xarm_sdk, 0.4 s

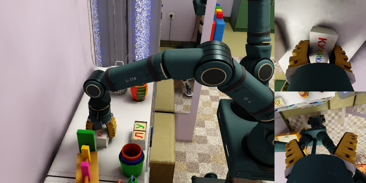R 369 -137 417, 0 0 -100, 0 -100 0, 87. L 651 201 29, 0 0 -100, 100 0 0, 48. Camera 466 868 679, 8 -81 -58, -99 -10 1
right.set_servo_cartesian([368.6, -137.2, 416.9, -180.0, 0.0, 0.0])
right.set_gripper_position(848)
left.set_servo_cartesian([650.6, 200.6, 28.6, 179.7, 0.0, 89.9])
left.set_gripper_position(464)

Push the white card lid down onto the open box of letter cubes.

left.set_servo_cartesian([649.2, 200.1, 40.6, 179.7, 0.0, 89.9])
left.set_gripper_position(412)
